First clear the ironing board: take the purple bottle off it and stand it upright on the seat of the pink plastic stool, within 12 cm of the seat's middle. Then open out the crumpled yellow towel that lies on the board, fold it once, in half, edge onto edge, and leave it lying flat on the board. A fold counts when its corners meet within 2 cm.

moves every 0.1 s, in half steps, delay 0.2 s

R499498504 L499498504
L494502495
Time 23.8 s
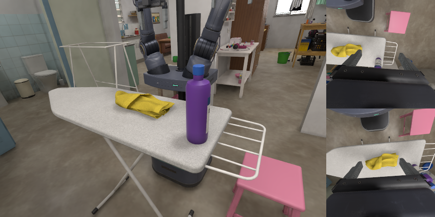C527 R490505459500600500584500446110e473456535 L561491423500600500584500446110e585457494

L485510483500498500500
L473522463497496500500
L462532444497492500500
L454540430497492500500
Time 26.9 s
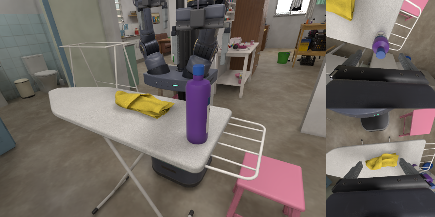C527 R490505459500600500584500446110e473456536 L523527366498600494594500466110e552484442

L498558499
L499542502
L499530502
L499514502
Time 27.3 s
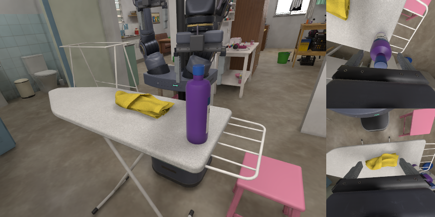C527 R490505459500600500584500446110e473456536 L522540365498600494594500466101e554484441

hold
hold
L499496504497500500493
hold
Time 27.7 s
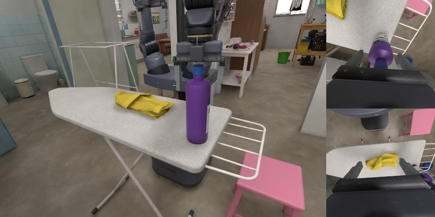C527 R490505459500600500584500446110e473456536 L522545365498600494594500466101e555484441

hold
hold
hold
L500498503500500500493
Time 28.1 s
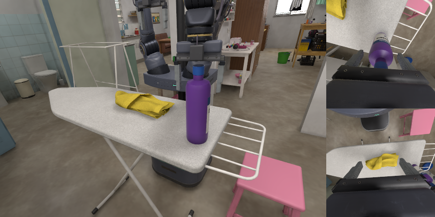C527 R490505460500600500584500446110e473456536 L522544365497600493594500466094e555483441

hold
L500498503500500500493
hold
L498498503500500500493
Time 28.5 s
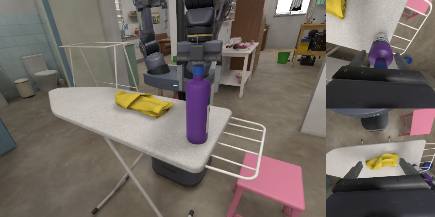C527 R490505459500600500584500446110e473456536 L522544365497600493594500466080e555483441

hold
L499498504500500500493
L500498503
L500498503500500500493
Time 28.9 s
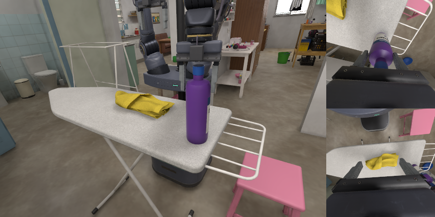C527 R490505459500600500584500446110e473456536 L522545365497600493594500466069e555484441

hold
L499498504500500500493
L499496504
L505484507
L513468510
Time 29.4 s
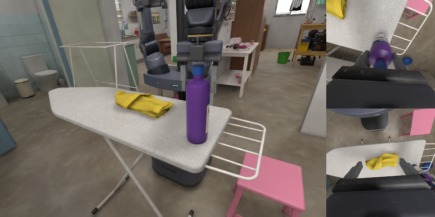C527 R490505459500600500584500446110e473456536 L522545365497600493594500466068e555484441

L530452517
L544446522
L545456523
L533472519
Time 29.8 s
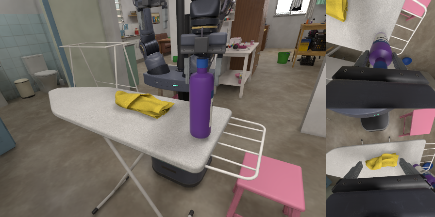C527 R490505459500600500584500446110e473456536 L527539367497600494594500466068e557481443

R499500502 L514486511
L503492505
hold
hold
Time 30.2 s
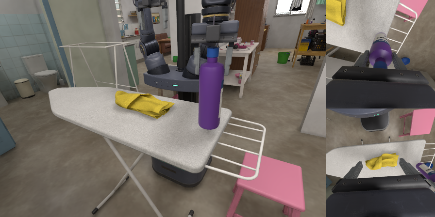C527 R490505459500600500584500446110e473456536 L533535369497600494594500466067e562477447

L518494512498494499500
L539494521498486499500
L569492535500478500500
L592492548500472500500
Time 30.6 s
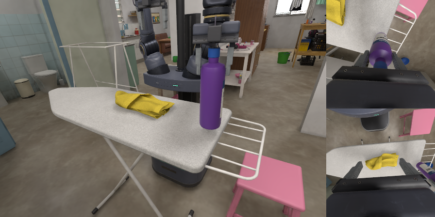C527 R490505459500600500584500446110e473456535 L535535370498600493595500468067e562476448

L613492557500464500500
L623494560500460500500
L627494563501460498500
L631494564501458498500
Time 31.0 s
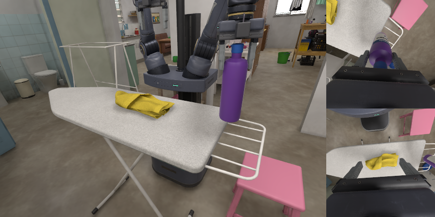C527 R490505459500600500584500446110e473456535 L556535380499600493600500490067e573468459

L627494563500460500500
L629494562500460500500
L631494564501458498500
L627496563501460498500
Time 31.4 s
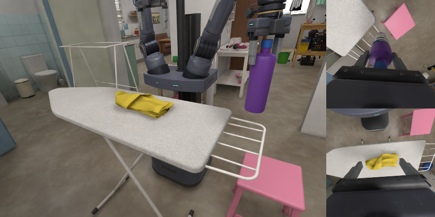C527 R490505459500600500584500446110e473456535 L583535392501600493598501520067e581462472

L625508561500460500500
L622522559498462499500
L608552553501466498500
L592580548501472498500
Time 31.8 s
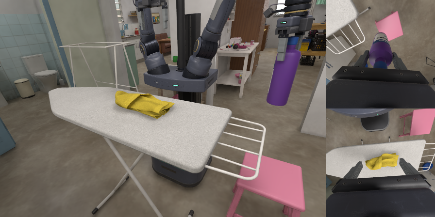C527 R490505459500600500584500446110e473456535 L610537404503600494588501548067e584460480

L567608535501480498500
L543624524500488500500e526530454
L520636513
L509636507
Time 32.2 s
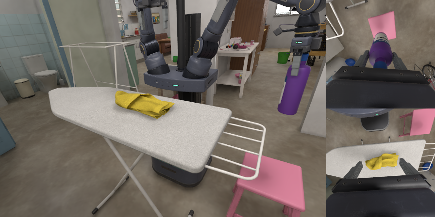C527 R490505459500600500584500446110e473456535 L628556412505600494577500563068e587462477

L502636504
L502638504
L502638504
L502638504
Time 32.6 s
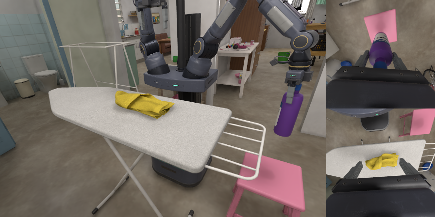C527 R490505459500600500584500446110e473456535 L631586413504600494576500565068e593472464

L502636504
L500634503
L502638504500500500500
L502630501
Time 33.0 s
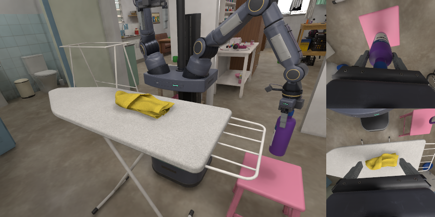C527 R490505459500600500584500446110e473456535 L632616414504600494576500564068e601488451

L502610504
L500584503
L499558502
L499540502
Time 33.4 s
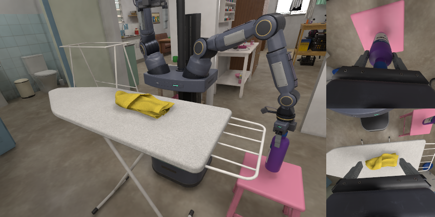C527 R490505459500600500584500446110e473456535 L633642414504600495576500565067e608510443

L499526502
L499520502
L497510500
L499502502
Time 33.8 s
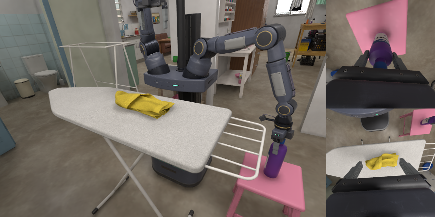C527 R490505459500600500584500446110e473456535 L633652415504600495576500564067e609520441

L499502502
hold
L499506502500500500533
hold
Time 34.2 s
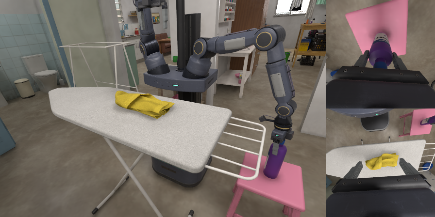C527 R490505459500600500584500446110e473456535 L633652415504600494576500564067e609521441

hold
hold
hold
hold
hold
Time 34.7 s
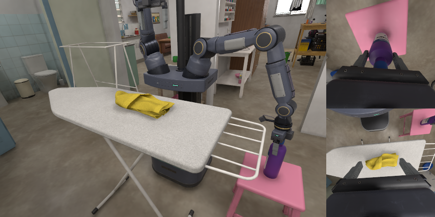C527 R490505459500600500584500446110e473456535 L633652414505600495576500564078e609522441

hold
L499494502
L499480502
L499458502
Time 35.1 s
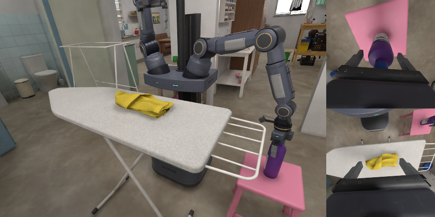C527 R490505459500600500584500446110e473456535 L633653415505600495576500564100e609522441

L498428503
L496406505
L498380506
L496370505
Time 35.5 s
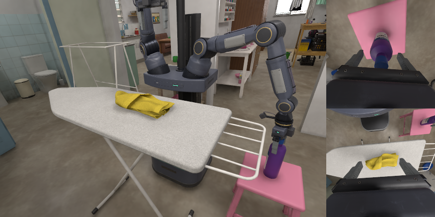C527 R490505459500600500584500446110e473456535 L633645415505600494576500564100e608515442

L496362502
R500500503499498502460 L494362501
R500510500499494504460 L497362500
R501522493498486509460 L497360500
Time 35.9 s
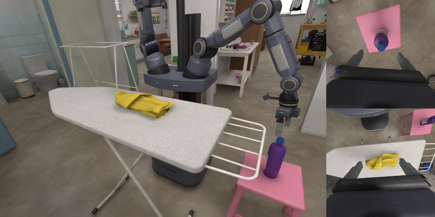C527 R490505459500600500584500446110e473456535 L632619415505600494577500564100e602493449

R501538486495474516500 L496362499
R503554477493462525460 L493364499
R504568473492454532460 L481366498498500503500
R506578467491448537460 L467370494492500507460
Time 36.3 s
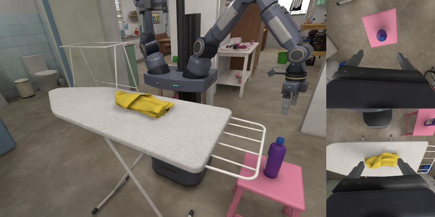C527 R491510457493600498589505455092e474456534 L631590415505600494576500564100e594475461

R507584462490442538467 L436384487486498512460
R508586461490440538500 L407402485481496518460
R508582461490442538500 L383434481476496524500
R508580461490444538500 L369460478470496528460
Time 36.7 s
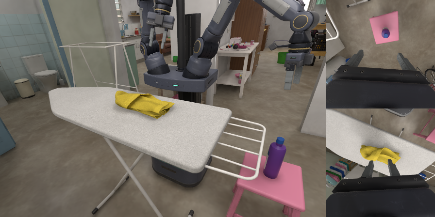C527 R492526450471595486596528489034e481458530 L624563413500599489576507565100e588463476

R511580460490444538500 L361482476468496528460
R512580459490442538500 L358492476468496528462
R512582459490442538500 L358498476468494528500
R514578460490444535500 L364498478468494528500
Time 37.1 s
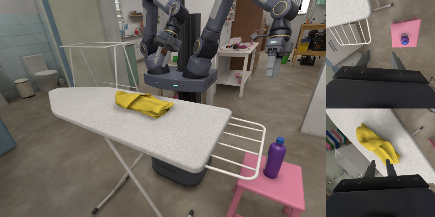C527 R494544441456583466581553525030e489461525 L598554408483594469570533563060e584457489

R513568467491450531500 L374498481469496526500
R511556473492458527500 L390496484474496523500
R508540481492470519500 L422496489482496516500
R506526487494480513500 L448498492487498510500
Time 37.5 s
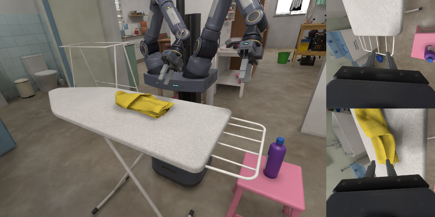C527 R497560432454568443549573548030e502468520 L569553404467579449559560555030e584456494

R502510494 L476498498
hold
R499498502500500500500 L499498502499500502500
hold
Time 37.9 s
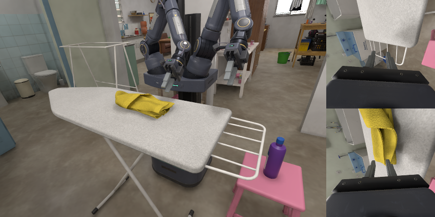C527 R498567429457561434533579552030e510472519 L557553402462571441553569550030e584457493

L500498503
R499498504
hold
R496504499
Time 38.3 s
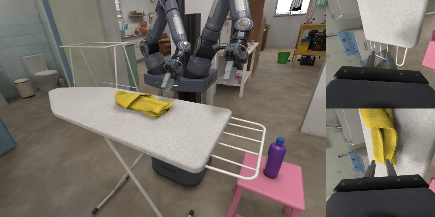C527 R498567429457561434533579552030e509472519 L557553402462571440552570549030e584457492

R492514491
R488526483
R485532478
R483530476
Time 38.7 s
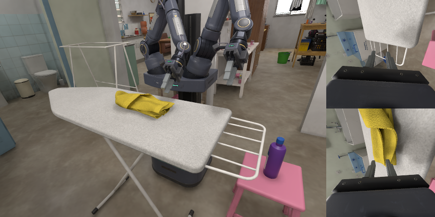C527 R497568428457561434533579552030e510473517 L557553402462571440552570549030e584457493

R483524476
R487514477
R490508477
R497504478
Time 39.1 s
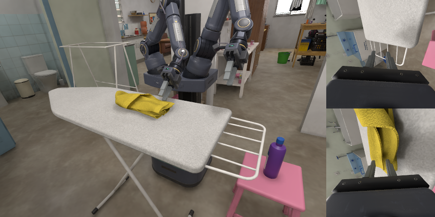C527 R494575422457562434533579552030e511479512 L557553402462571440552570549030e584457493

R506502479
R512500482
R514500483
R511498486500500500470
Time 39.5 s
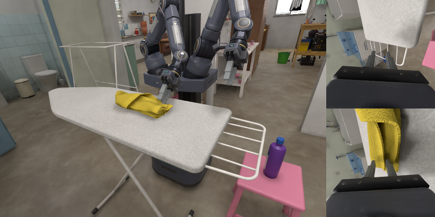C527 R493576417457561434533579552030e510481508 L557553402462571440552570549030e584457493

hold
hold
hold
hold
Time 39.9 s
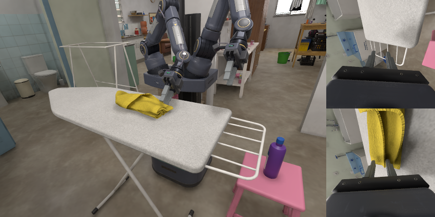C527 R496576414457562434533579552030e509483506 L557553402462571440552570549030e584457493

hold
hold
hold
R496490505
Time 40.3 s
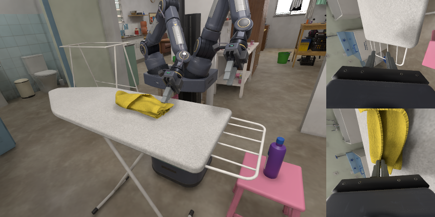C527 R496576414457562434533579552003e509483506 L557553402462571440552570549030e584457493

R489476507
R477458513498504496500
R465446518499510489500
R454448525499520479500
R447458532499532463500
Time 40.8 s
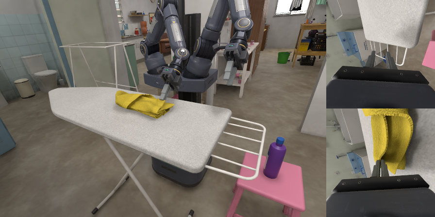C527 R493572415457562434534579551003e507480508 L557553402462571440552570549030e584457493

R440470534497544452500 L492500507
R433472539498554442500 L479504514499500502500
R427470544497560439500 L457508525499502504500
R423468546499566440500 L434514537499502507500
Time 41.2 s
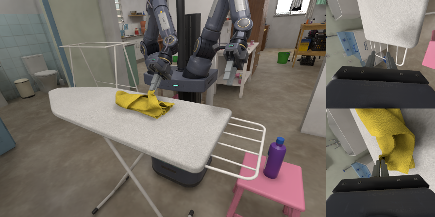C527 R483563421460571442562568539003e493470513 L556553402462571440552570549030e584457493

R432470540501562450500 L425516543498502509500
R449476531503550464500 L432516540499502507500
R459480526502540471500 L437514537499502507500
R463482524503536474500 L439514535499502507500
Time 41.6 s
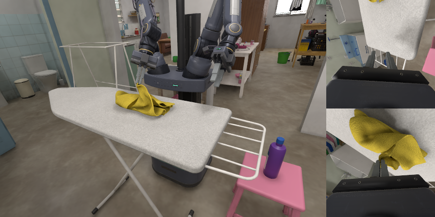C527 R468557429470585457594535502003e474463519 L545556408458568440549572548030e584457493

R468486521502530478500 L437514534499502507500
R473488517504526483500 L436514536499502507500
R476488514502524484500 L439514535499502507500
R483490512502518488500 L449510531498502506500
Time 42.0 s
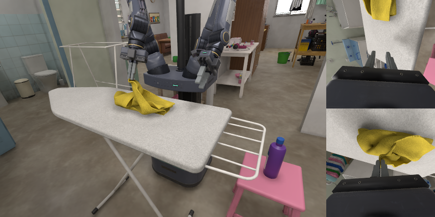C527 R460553434476591466596516477003e466462522 L531559416454566441546575547030e583457489

R487494510501512493500 L461508523499502504500
R492496507501508496500 L469506519499502504500e476500478
R493496505501506496500 L471506518e464496484
R495496506501506496500 L468506521499500504500e453494488
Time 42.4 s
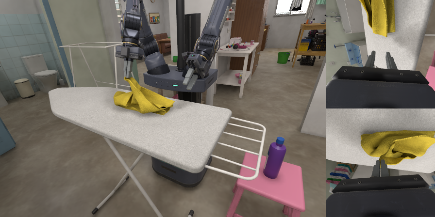C527 R456552436480593470593508465003e463462524 L521562422450564441544577546030e581458483

R495496506 L469506519e449494490
R496496505498502499500 L468506518499502504500e443494491
L476504514e454496497
L487500510e474498500
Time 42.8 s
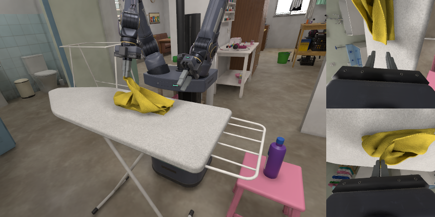C527 R455551437481594472592506461003e462462524 L514564425448562441542578546030e572457481

Le494498501
hold
hold
hold
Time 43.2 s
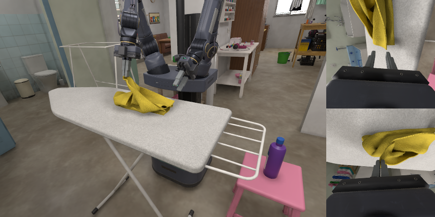C527 R455551437482594471592506461003e462461525 L511564427447561442541579546030e566456481

hold
R499498504
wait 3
L493512499500498500496
L485524496500496500500e432508474
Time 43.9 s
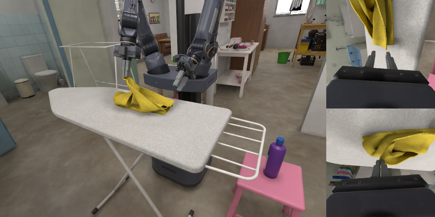C527 R455551437481594471592506461003e462461525 L511564427447562442541579546030e566456481

L481534492500494500500e400512469
L479536491498494499500e389520475
L479536491498494499500e390526481
L480530489e403528490
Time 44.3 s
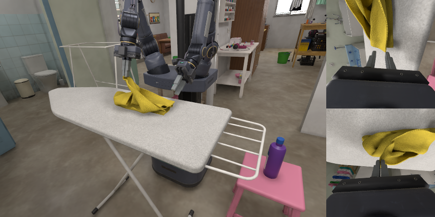C527 R455551437481594471592506461003e462461525 L508570425449562440540579547026e555458476

L483520486500498500500e432522492
L482514483e461516492
L485508483e472514493
L488506486e475512496
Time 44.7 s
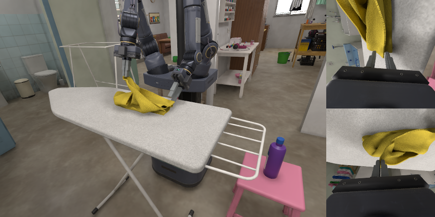C527 R455551437482594471592506461003e462461525 L504576422451562439539579548026e535463474

L493502492
L497500498
hold
L500498503499500502474
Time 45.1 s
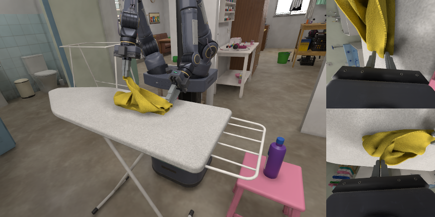C527 R455551437482594471592506461003e462461525 L502577420451562439539579548026e530465473

hold
hold
hold
hold
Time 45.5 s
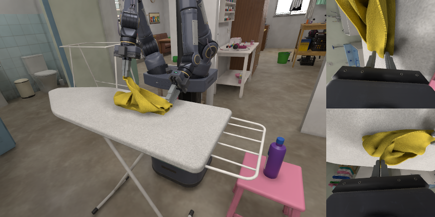C527 R455551437482594471592506461003e462461525 L502577420450561439539579547026e530465473

hold
L502496501
L508480503e515486520
L515464504e528474538
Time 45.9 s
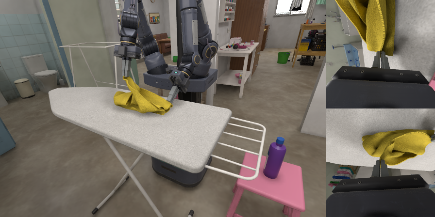C527 R455551437482594471592506461003e462461525 L502577420450561439539579547003e530465473

L519456505e533470545
L519460505e533474539
L512476504e520484523
Le504496508
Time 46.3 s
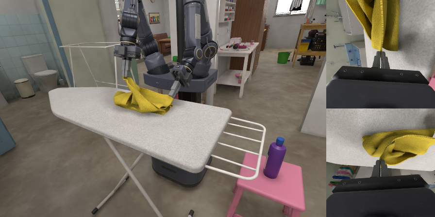C527 R455551437482594471592506461003e462461525 L505570420450561439539579547003e535461479

L500498500500498500500
hold
L500498503500500500500
hold
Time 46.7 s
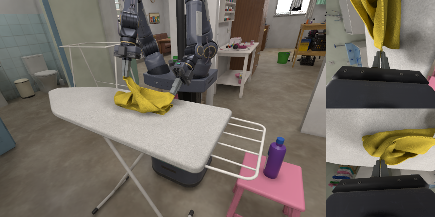C527 R455551437482594471592506461003e462461525 L506568420451561438539579548003e538459482

hold
hold
hold
L500498500
L501498498
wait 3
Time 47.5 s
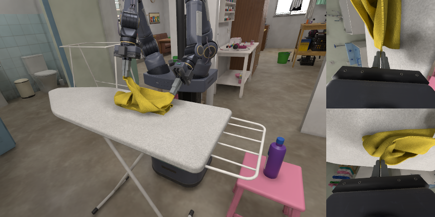C527 R455551437482594471592506461003e462461525 L506568420450561439539579548003e538459482

R497488508500508497500 L508486499508506503500
R493478515498514496500 L517472495512512507500
R493474518497516495500 L523466493514516508500
R493476518499516494500 L521468493512514507500
